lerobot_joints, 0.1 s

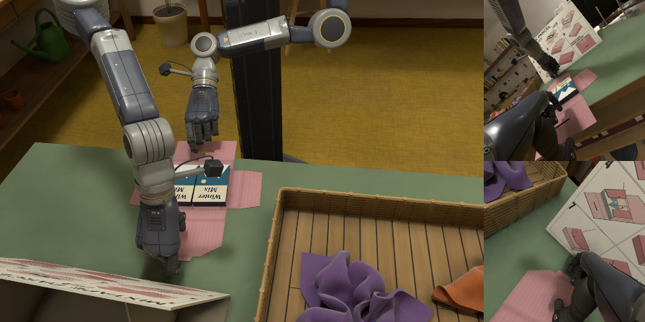R joints 30 75 -113 43 84 -48 37, 625 -281 15, -30 8 -95, 92 -24 -32, 35, tips 15 12 111, 15 81 113, 6 43 74, -10 40 66, -22 40 59. L joints -38 30 -61 67 -30 -77 89, 341 -221 9, 30 -8 -95, -92 24 -31, 36, tips 15 -12 112, 15 -82 113, 6 -44 74, -10 -40 66, -21 -39 60. Torso joints 695. Base. Camera 1084 -184 661, -71 6 -70, 16 98 -8
{"right_j1.pos": 30.0, "right_j2.pos": 74.9, "right_j3.pos": -112.6, "right_j4.pos": 43.2, "right_j5.pos": 83.6, "right_j6.pos": -47.8, "right_j7.pos": 36.7, "right_grip.pos": 37, "right_thumb_x.pos": 15.2, "right_thumb_y.pos": 11.8, "right_thumb_z.pos": 111.4, "right_index_x.pos": 15.1, "right_index_y.pos": 81.2, "right_index_z.pos": 112.8, "right_middle_x.pos": 6.1, "right_middle_y.pos": 43.3, "right_middle_z.pos": 74.2, "right_ring_x.pos": -9.9, "right_ring_y.pos": 40.4, "right_ring_z.pos": 65.8, "right_little_x.pos": -21.6, "right_little_y.pos": 39.5, "right_little_z.pos": 59.4, "left_j1.pos": -38.5, "left_j2.pos": 29.6, "left_j3.pos": -61.3, "left_j4.pos": 67.1, "left_j5.pos": -29.8, "left_j6.pos": -76.6, "left_j7.pos": 89.2, "left_grip.pos": 37, "left_thumb_x.pos": 15.1, "left_thumb_y.pos": -12.2, "left_thumb_z.pos": 112.0, "left_index_x.pos": 15.5, "left_index_y.pos": -82.0, "left_index_z.pos": 112.6, "left_middle_x.pos": 6.0, "left_middle_y.pos": -43.6, "left_middle_z.pos": 74.2, "left_ring_x.pos": -9.6, "left_ring_y.pos": -39.9, "left_ring_z.pos": 65.8, "left_little_x.pos": -21.3, "left_little_y.pos": -39.2, "left_little_z.pos": 59.9, "t1.pos": 694.9, "forward.pos": 0.0, "left.pos": 0.0, "turn_left.pos": 0.0}

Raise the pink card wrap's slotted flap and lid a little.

{"right_j1.pos": 29.5, "right_j2.pos": 75.1, "right_j3.pos": -114.7, "right_j4.pos": 42.7, "right_j5.pos": 85.3, "right_j6.pos": -46.5, "right_j7.pos": 36.9, "right_grip.pos": 37, "right_thumb_x.pos": 14.8, "right_thumb_y.pos": 11.5, "right_thumb_z.pos": 112.1, "right_index_x.pos": 15.1, "right_index_y.pos": 81.4, "right_index_z.pos": 112.9, "right_middle_x.pos": 6.1, "right_middle_y.pos": 44.1, "right_middle_z.pos": 73.7, "right_ring_x.pos": -9.9, "right_ring_y.pos": 40.1, "right_ring_z.pos": 65.9, "right_little_x.pos": -21.4, "right_little_y.pos": 39.5, "right_little_z.pos": 59.5, "left_j1.pos": -38.5, "left_j2.pos": 29.6, "left_j3.pos": -61.3, "left_j4.pos": 67.0, "left_j5.pos": -29.9, "left_j6.pos": -76.5, "left_j7.pos": 89.2, "left_grip.pos": 37, "left_thumb_x.pos": 14.9, "left_thumb_y.pos": -11.9, "left_thumb_z.pos": 112.0, "left_index_x.pos": 15.4, "left_index_y.pos": -82.1, "left_index_z.pos": 112.5, "left_middle_x.pos": 6.0, "left_middle_y.pos": -43.6, "left_middle_z.pos": 74.1, "left_ring_x.pos": -9.7, "left_ring_y.pos": -39.9, "left_ring_z.pos": 66.2, "left_little_x.pos": -21.1, "left_little_y.pos": -39.0, "left_little_z.pos": 60.3, "t1.pos": 695.4, "forward.pos": 0.0, "left.pos": 0.0, "turn_left.pos": 0.0}
